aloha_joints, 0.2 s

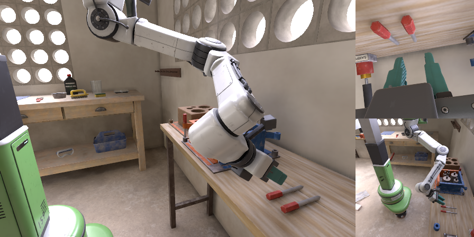R joints 29 73 108 82 -28 -97 59, 661 -459 76, 80 -1 -60, 1 100 0, 31. Torso joints 496. Base. Camera 304 -742 335, 34 90 -27, 93 -36 -3
[0.505, 1.268, 1.889, 1.431, -0.484, -1.700, 1.026, 0.33, 0.496, 0.000, 0.000, 0.000]

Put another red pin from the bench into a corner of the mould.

[0.502, 1.265, 1.890, 1.433, -0.482, -1.694, 1.023, 0.33, 0.496, 0.000, 0.000, 0.000]
